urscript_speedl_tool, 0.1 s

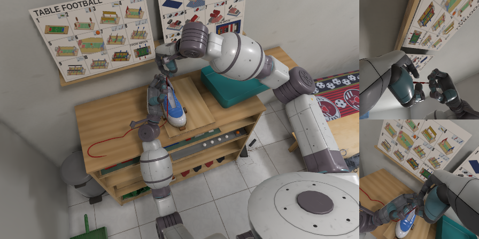R -57 658 648, -8 100 -3, -55 -2 83, 0, tips 25 50 133, 29 64 135, 9 56 79. L -61 701 648, 53 -84 11, 20 0 -98, 6, tips 24 -39 133, 26 -78 135, 9 -54 93. Base. Camera 1826, 0 84 54, 100 0 0

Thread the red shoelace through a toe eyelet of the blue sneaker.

speedl(in_tool([0.003, 0.004, -0.010, -0.07, 0.13, 0.85]), a=5) # right
rq_move(255) # right
set_thumb([0.000, 0.000, 0.000]) # right
set_index([0.000, 0.000, 0.000]) # right
set_middle([0.000, 0.000, 0.000]) # right
speedl(in_tool([0.004, 0.000, -0.002, 0.02, 0.01, 0.01]), a=5) # left
rq_move(241) # left
set_thumb([0.000, 0.000, 0.000]) # left
set_index([0.000, 0.000, 0.000]) # left
set_middle([0.000, 0.000, 0.000]) # left
set_base([0.000, 0.000, 0.00])
